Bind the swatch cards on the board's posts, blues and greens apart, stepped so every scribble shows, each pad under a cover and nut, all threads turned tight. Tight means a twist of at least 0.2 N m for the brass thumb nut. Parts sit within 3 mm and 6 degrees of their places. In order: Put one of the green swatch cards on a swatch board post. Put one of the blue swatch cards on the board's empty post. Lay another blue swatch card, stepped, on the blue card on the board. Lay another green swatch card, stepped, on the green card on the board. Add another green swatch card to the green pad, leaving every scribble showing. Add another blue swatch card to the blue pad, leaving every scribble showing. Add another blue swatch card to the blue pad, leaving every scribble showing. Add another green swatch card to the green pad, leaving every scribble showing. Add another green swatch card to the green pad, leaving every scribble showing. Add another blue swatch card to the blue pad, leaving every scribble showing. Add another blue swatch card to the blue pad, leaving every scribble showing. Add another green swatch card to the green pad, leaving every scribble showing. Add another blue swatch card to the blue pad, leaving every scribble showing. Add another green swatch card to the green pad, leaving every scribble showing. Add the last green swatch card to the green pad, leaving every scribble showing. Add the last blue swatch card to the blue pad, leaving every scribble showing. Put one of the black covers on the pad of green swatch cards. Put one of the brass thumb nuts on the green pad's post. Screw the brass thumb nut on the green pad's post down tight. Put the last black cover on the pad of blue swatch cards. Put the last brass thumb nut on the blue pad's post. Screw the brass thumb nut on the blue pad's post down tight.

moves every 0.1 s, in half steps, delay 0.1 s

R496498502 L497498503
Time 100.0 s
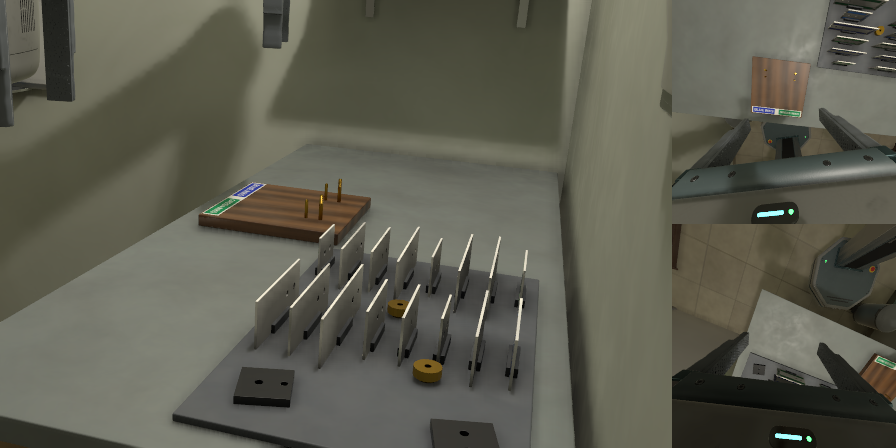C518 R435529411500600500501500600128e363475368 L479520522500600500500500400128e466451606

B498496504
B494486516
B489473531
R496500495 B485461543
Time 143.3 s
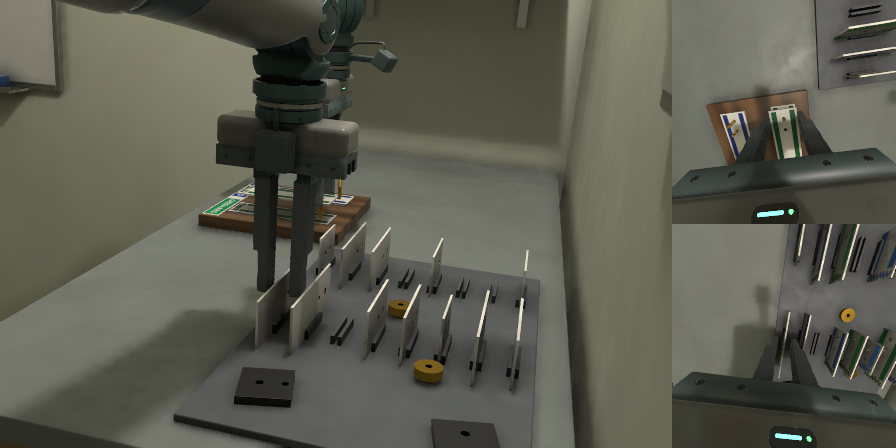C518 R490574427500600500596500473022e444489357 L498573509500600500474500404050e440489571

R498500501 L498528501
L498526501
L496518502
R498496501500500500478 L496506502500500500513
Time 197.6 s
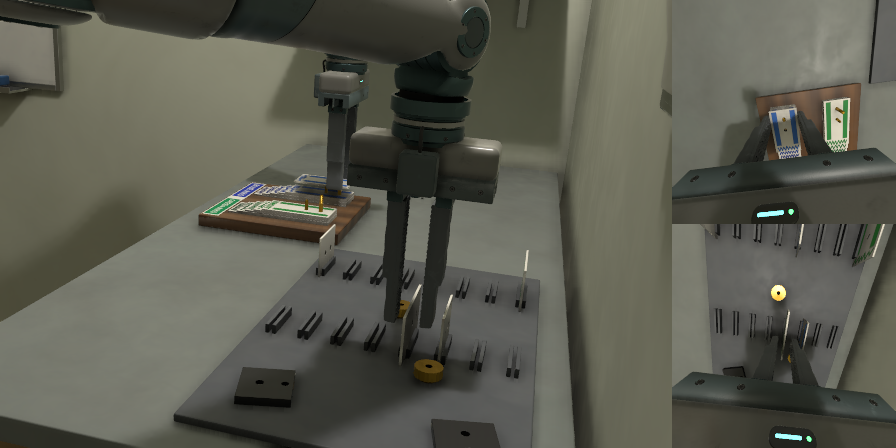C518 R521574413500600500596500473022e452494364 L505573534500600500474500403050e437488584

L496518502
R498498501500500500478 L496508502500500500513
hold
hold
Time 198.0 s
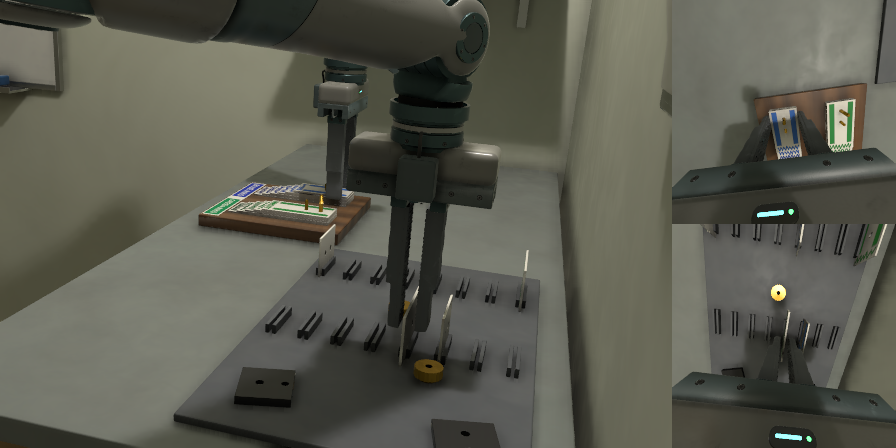C518 R521575413500600500596500473002e452494364 L505577534500600500474500403062e437490584

L497496499
R496492502 L497492499
R496474502 L497474499
R496450502 L497452497499500498500
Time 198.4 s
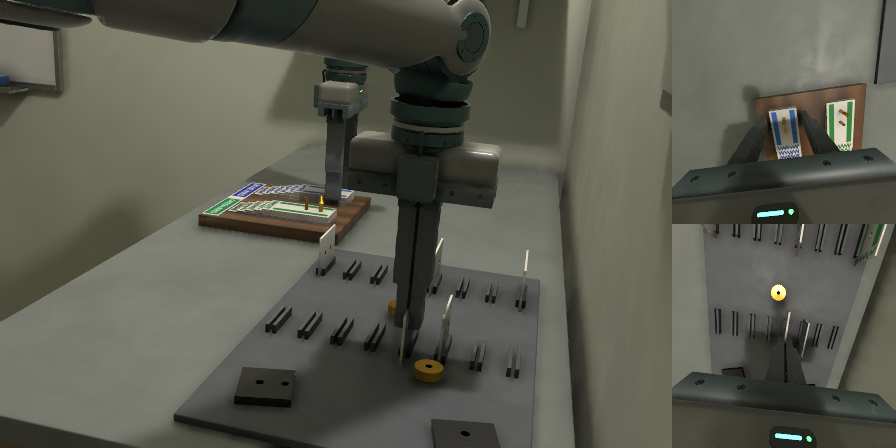C518 R521575413500600500596500473001e452494364 L505576534500600500474500403063e437490583

R492422512505504502500 L496426476493494494500e497460503
R486404528511508506500 L494410448483486490500e495452509
R472412556524518514500 L494404413473478484500
R464432582535528519500 L492408390465472481500
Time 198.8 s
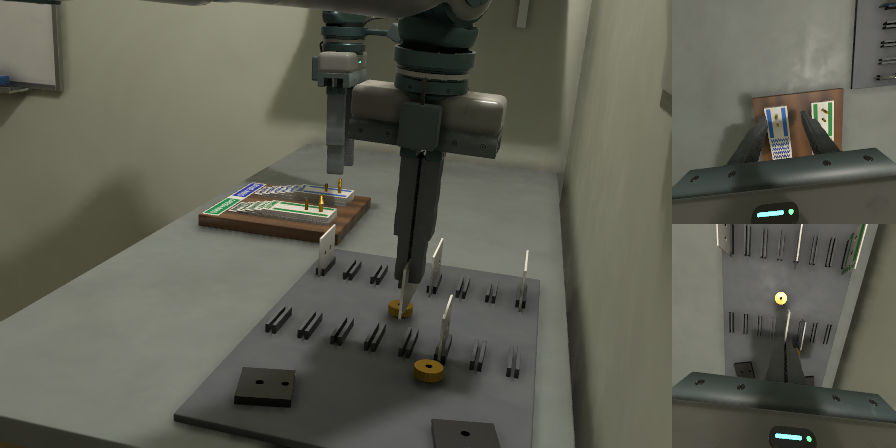C518 R520561415498600505595503470001e451491363 L505563528504600494479495402063e436483585

R460454601542534525500 L492410374460470478500
R458464608544536526500 L495410371458468479500
R457470609547538527500 L495408371457468477500
R457470609547538527500e492514492 L494410373457468477500
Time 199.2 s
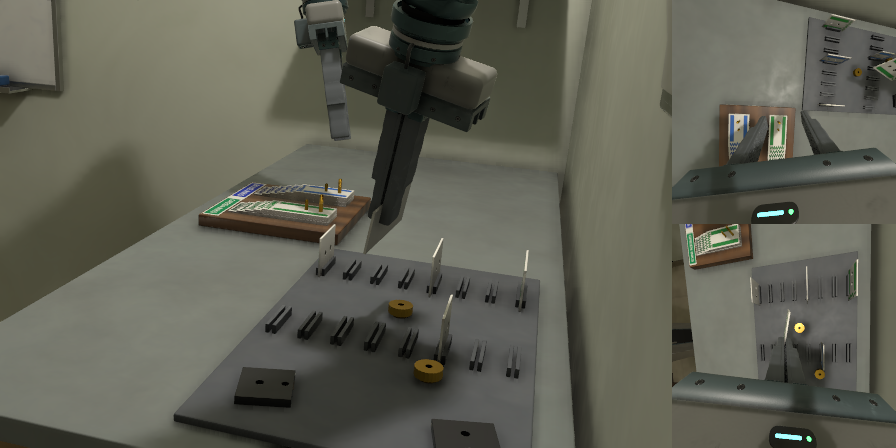C518 R513553433487594530585526455001e452490363 L504548506520594474496474403063e435477588

R457468609549538526500e488512488 L492414383460472478500
R458466608549538526500 L494426398466476482500
R460466607547538527500 L499456424475482487500
R464466606546538525500 L505482447485488491500
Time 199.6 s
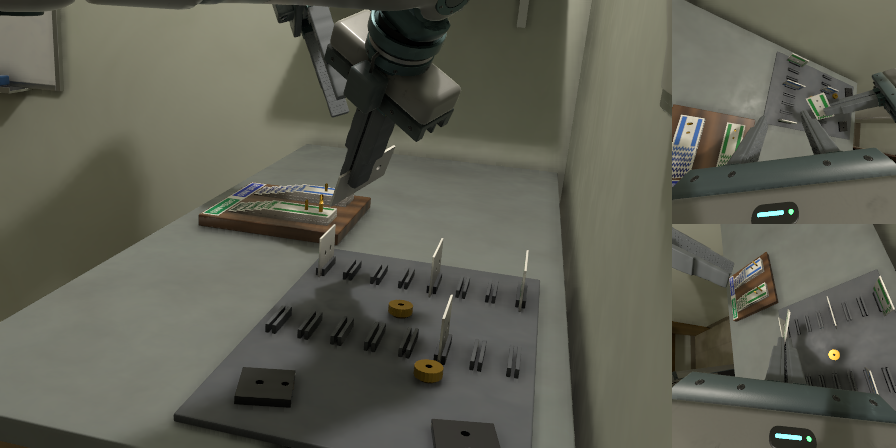C518 R506548452484579559567553448001e449492361 L504534486537583459507453412063e434472587

R466468601544536524500 L505498472
R469470588540532522500
R474474570534526518500 L497500499497500499500
R481482550525518513500
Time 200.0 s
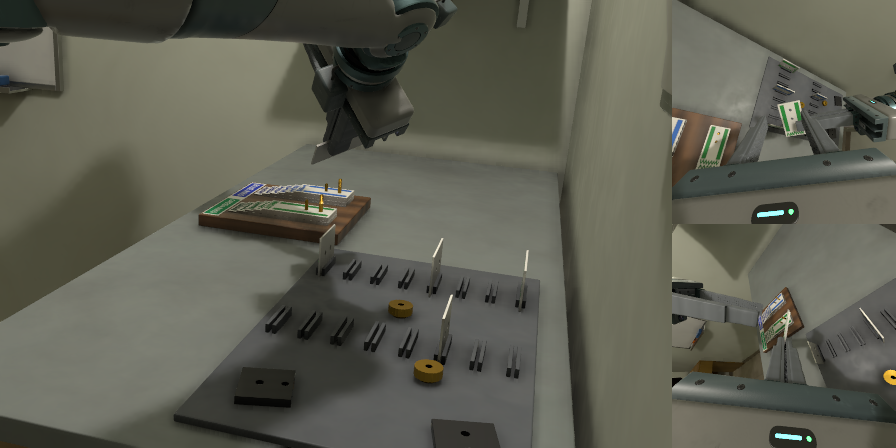C518 R501543469488559580547574452001e446496358 L505533480541580457509449414063e435473584

R487488530514510507500
hold
hold
hold
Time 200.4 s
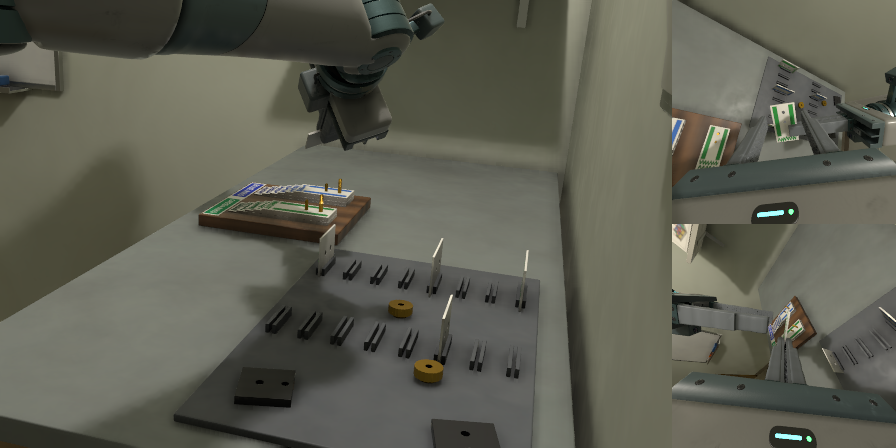C518 R499541474491552585541580456001e444498357 L505533481541580456509448415063e435473585

L503506497e505502487
L509516491
L512522488
L511522486
L510520487500498500500
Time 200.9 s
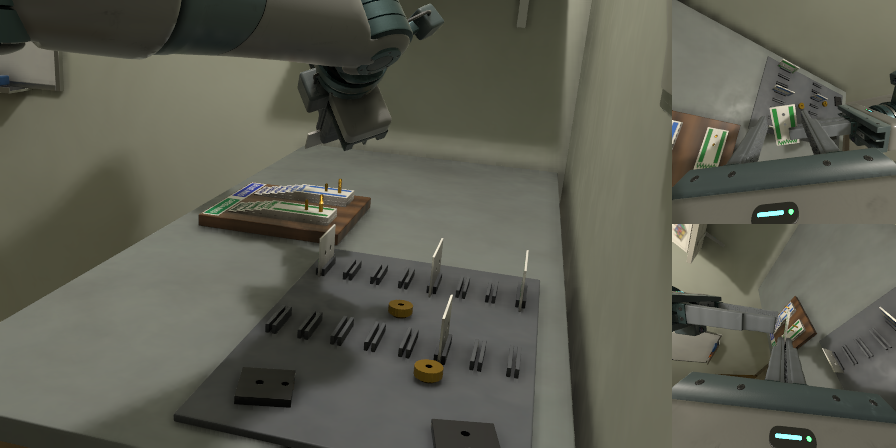C518 R499541474491551585541580456001e444498357 L507536479541580456509449415063e436474582

L507516490
R496498502 L505510496
L499504498500500500482
hold
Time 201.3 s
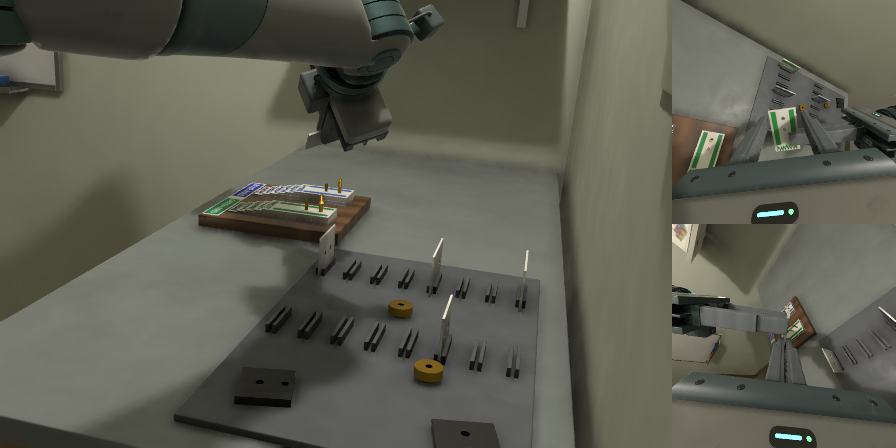C518 R499541473491551585541580456001e444498357 L509539477541580456510449415063e437476580

hold
hold
R496498502500500500521
L496496500500500500494
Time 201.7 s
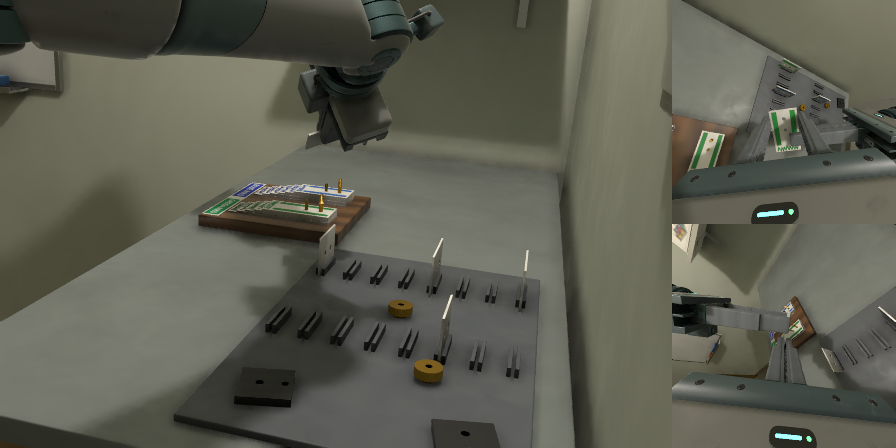C518 R499541473491552585541580456001e444498357 L509539477541580457510449415050e437476580

hold
hold
R497496499 L497500503500502500500
R499486483 L493508514506506504500
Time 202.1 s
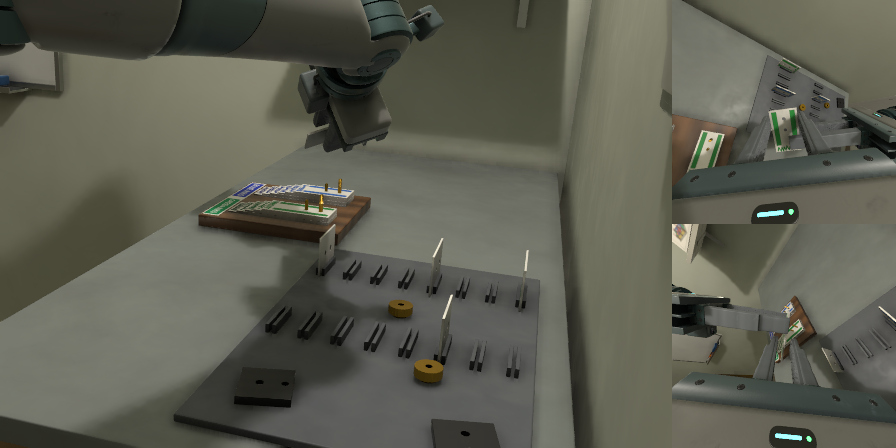C518 R499541473491551585541580456022e444498357 L509539477541580457510449415050e437476579

R504478465499500498500 L487520530514512507500
R514480452490492493500 L480536548524520514500
R524492450479482487500 L473550562532526518500
R537512460465472481500 L471560577538530522500
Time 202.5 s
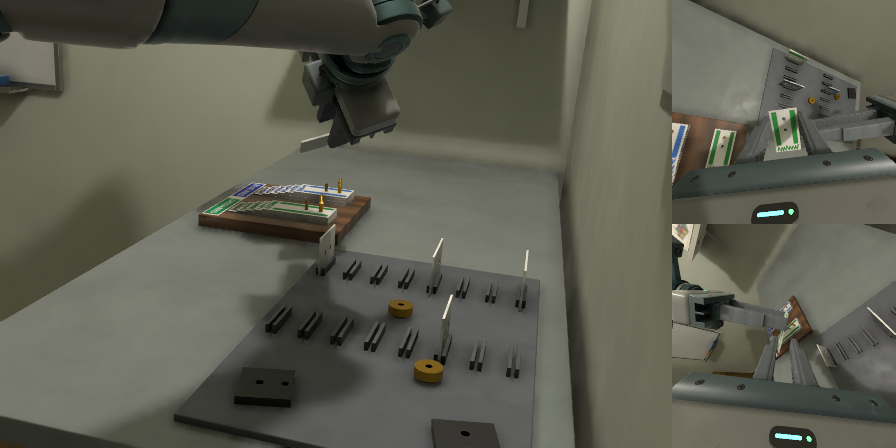C518 R501539467490554583544578455022e443497355 L507544483533586461505458409050e437477580

R546528471459466477500 L468564584544534524500
R549538478454464475500 L467564589544536526500
R550540480453464473500e569474572 L465560588544536526500
R549538478451464474500e566470576 L469560582541532523500
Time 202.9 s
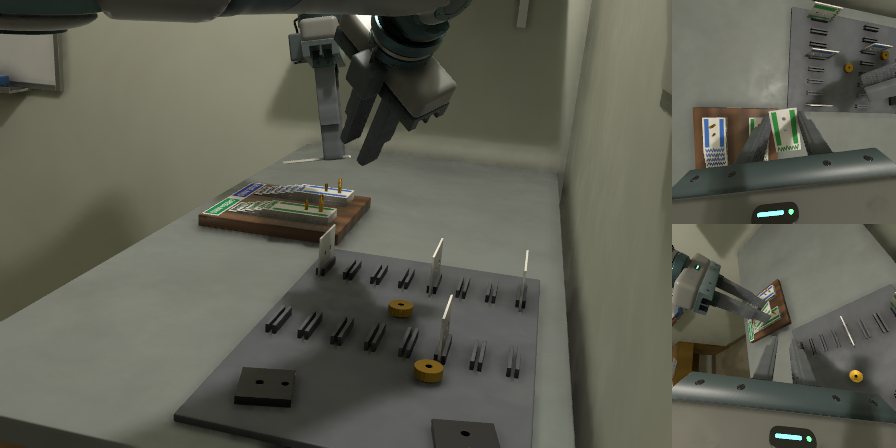C518 R509544461484574565563558449022e451495363 L502556497513597480489482402050e438479577

R551536477451464474500e563474577 L472556569537528519500
R553536476451464474500 L481552550525520513500
R556536477453462473500 L488546527
R556534477453462473500 L494530511505504502500
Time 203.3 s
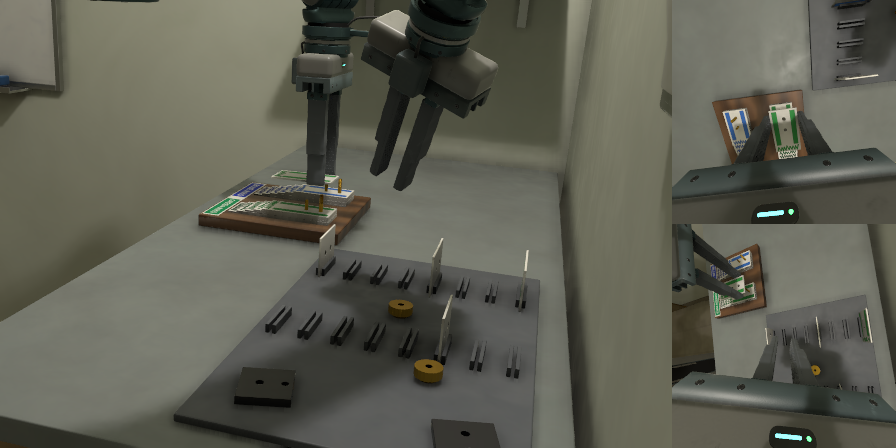C518 R519551457485592537582532452022e462490376 L498566508500600499475499403050e440481571

R556534477453462473500
R552540479456466474500
R545548482462472478500
R528552490476482485500
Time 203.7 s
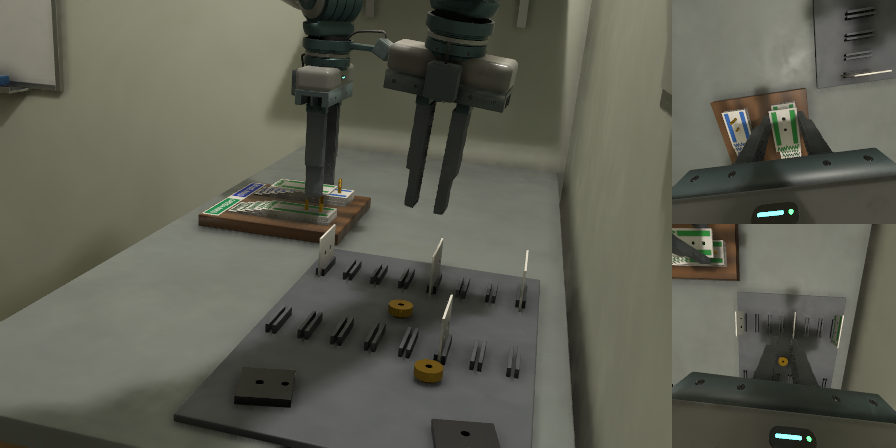C518 R529558453495600508594507467022e469487388 L498569509500600500474500404050e440484570

R513548494488490492500
R503532497
hold
R496500502499500498500
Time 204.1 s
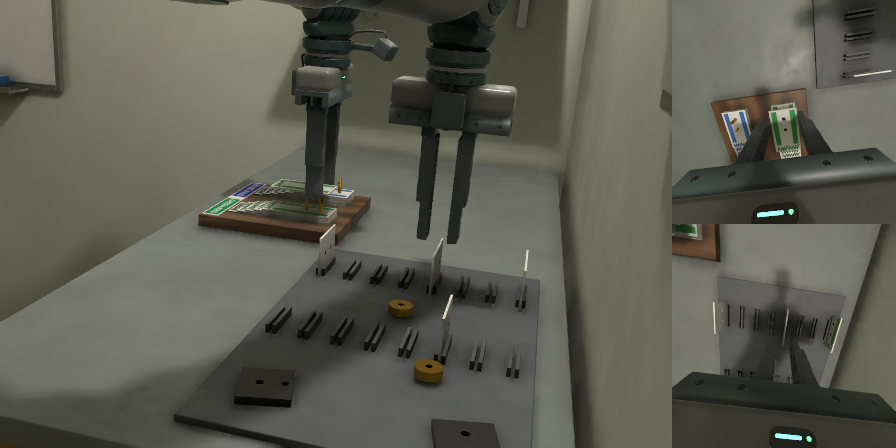C518 R532566452499600500596501473022e472490392 L498569509500600500474500404050e440484570

hold
hold
R496510502 L499504503
R496522502 L501508502502498499500
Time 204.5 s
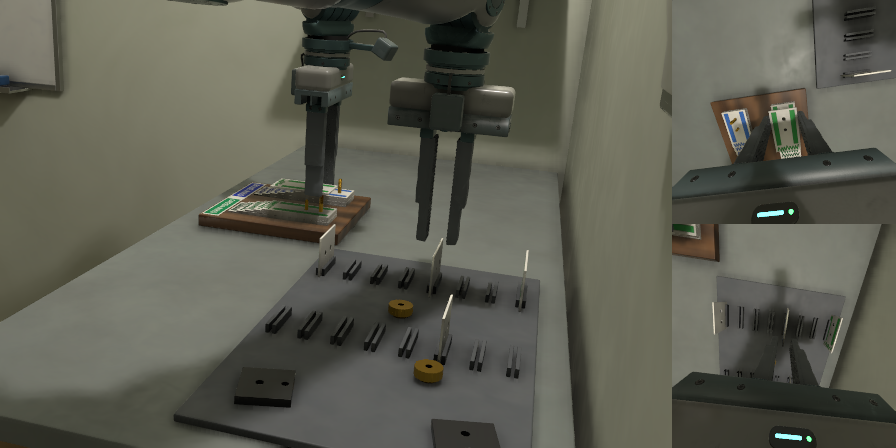C518 R532566452500600500596500473022e472490392 L498569509500600500474500404050e440484570

R496532502 L499512503
R497532503 L498512501
R496530502 L496518502
R496524502 L496522502
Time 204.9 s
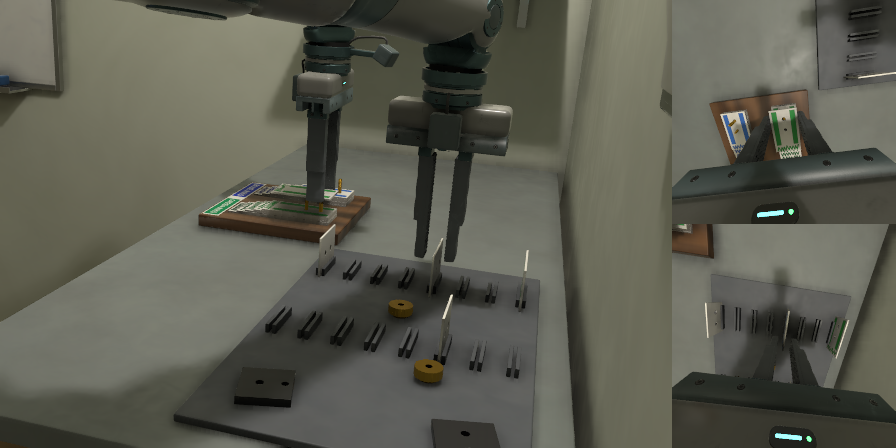C518 R532572452500600500596500473022e472492392 L498571509500600501475501403050e440485569

R496516502 L496526502
L498524501
L498518501
R498498501502500499478 L496518502500500500513
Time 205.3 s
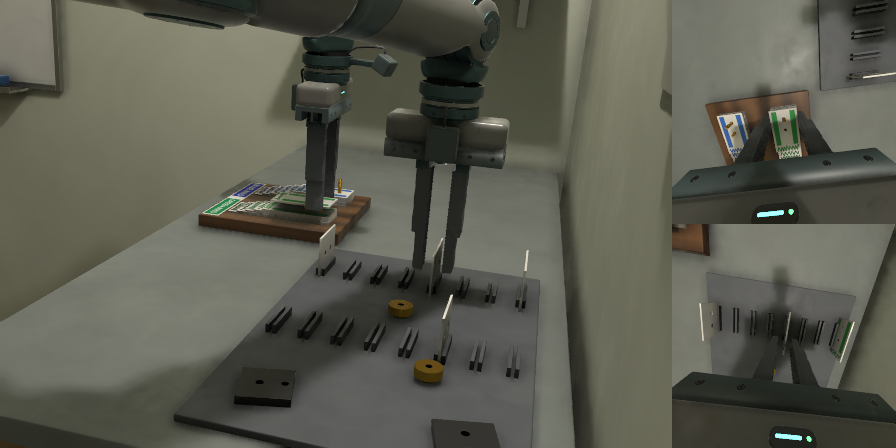C518 R532575452500600500596500473022e472494393 L498574509500600501475501403050e441487569

hold
R501498502500500500500
hold
R496494502 L496492502
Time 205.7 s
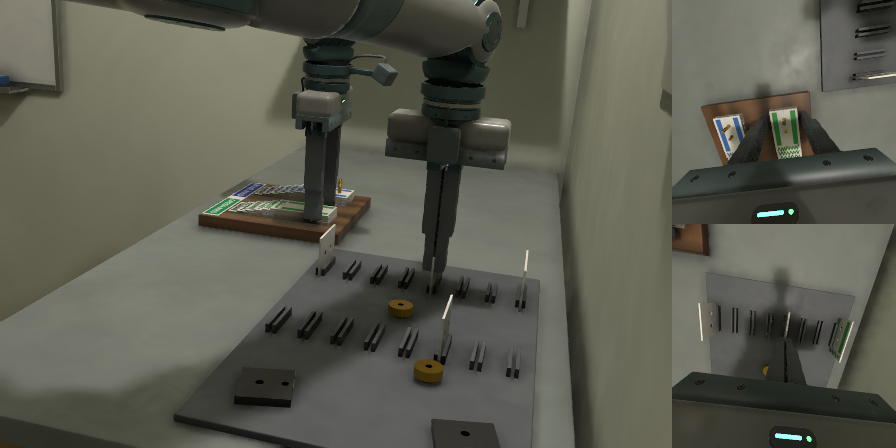C518 R532575452500600500596500473001e472494392 L498577509500600501475501403063e441488569

R496474502 L496472502
R496450502e503474503 L499446498497498499500
R489420505505504502500 L500416480488492492500
R480404509511510506500 L504396459476482486500e490448531
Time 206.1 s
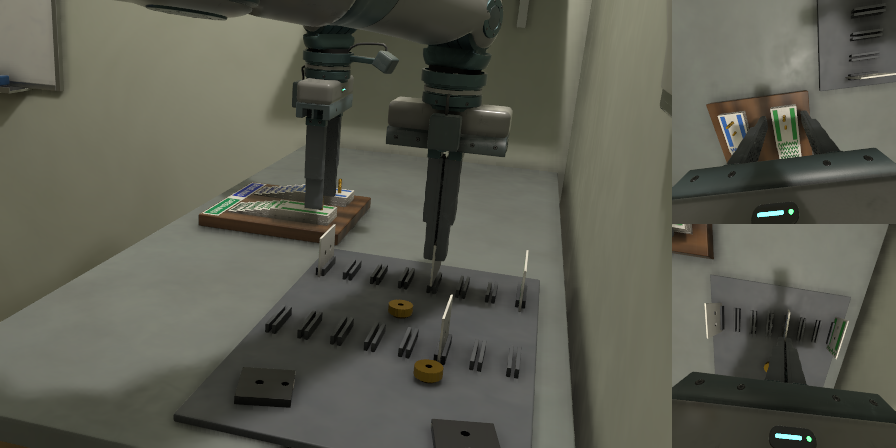C518 R532570452500600500596500472001e472492392 L498571509501600500475500403063e441486569

R463412521524520514500 L506388440462472480500
R448432532535528519500 L511388427454466475500
R440454538542534525500 L513390420450462472500
R438464538545536528500 L514390419450462472500
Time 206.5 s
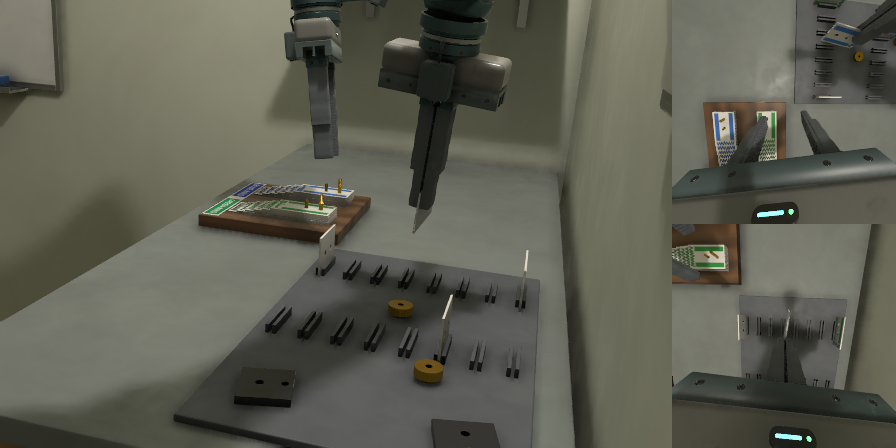C518 R526556456493598516591513461001e469487387 L500552498515597479491481402063e438477577

R438470538547536527500 L514394424452464475500
R438470538547538527500 L514408433457468477500
R439468540547538527500 L511440447467476484500
R441466539547538527500 L512470462478486490500
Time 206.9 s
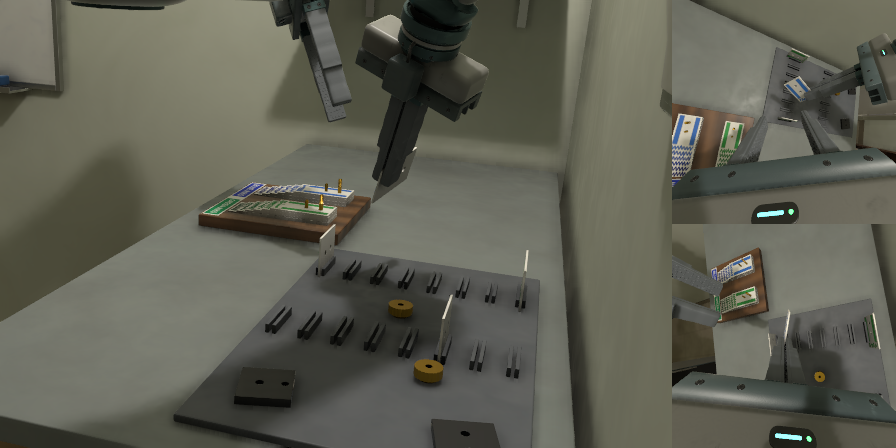C518 R515551463485588545577539449001e463491377 L503535485536584460507455411063e435472584

R443466539549536526500 L508492479489494494500
R445468538547536527500
R447468534544534524500
R452468530540532522500
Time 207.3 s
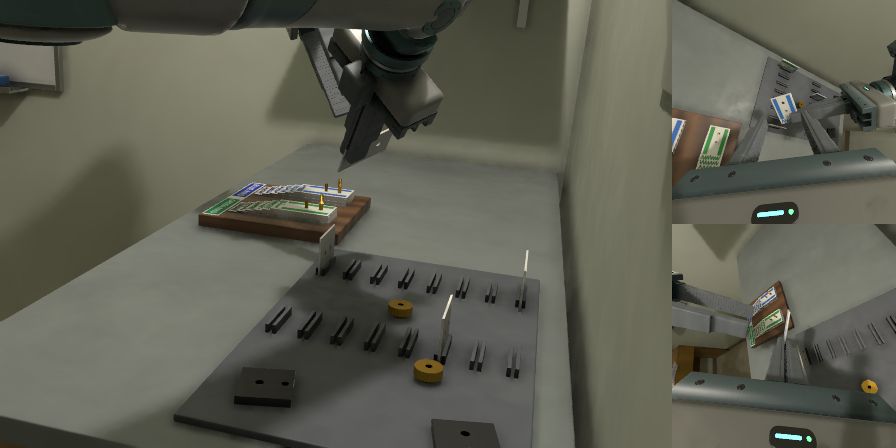C518 R506546469485568572556565449001e453496365 L505533481541580456509449415063e435472584

R462474523532526518500 L495498502
R472482517524518514500
R483490512
hold
